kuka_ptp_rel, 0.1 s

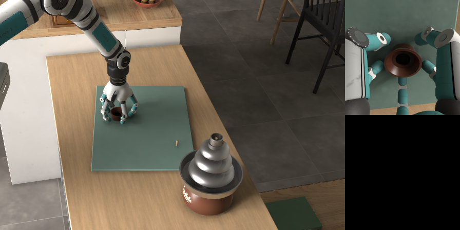R joints -45 66 81 0 33 -70, 481 420 808, 0 0 -100, -43 90 0, 71, tips 0 -44 147, 41 -14 146, 26 35 147, -25 35 146, -41 -13 147. Torso joints 802. Base. Camera 564 -1076 2039, 6 77 -63, 100 -3 6

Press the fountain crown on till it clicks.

GRIP(69.0)
SET_thumb({thumb_x 0.0, thumb_y 2.1, thumb_z 0.0})
SET_middle({middle_x -1.1, middle_y -2.3, middle_z 0.1})
SET_ring({ring_x 1.0, ring_y -1.1, ring_z 0.1})
SET_little({little_x 2.1, little_y -0.1, little_z 0.0})
